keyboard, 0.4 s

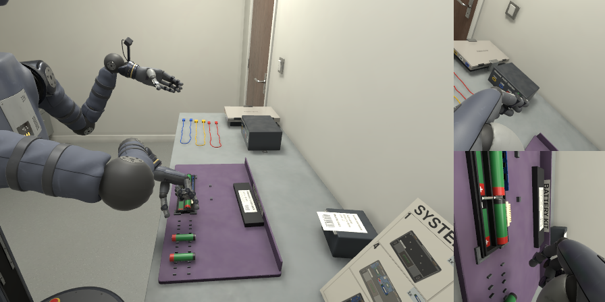R -112 500 620, 31 71 -63, 88 4 48, 50, tips 15 2 124, 16 91 126, 6 44 74, -10 40 66, -21 39 59. L -212 239 1032, 74 41 -54, -56 -8 -83, 96, tips 15 12 123, 21 -106 124, 4 -106 125, -13 -107 122, -28 -104 102. Camera 566, 2 44 90, 100 -4 0

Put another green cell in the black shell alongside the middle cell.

R> d9 f3 s51 e19 l2
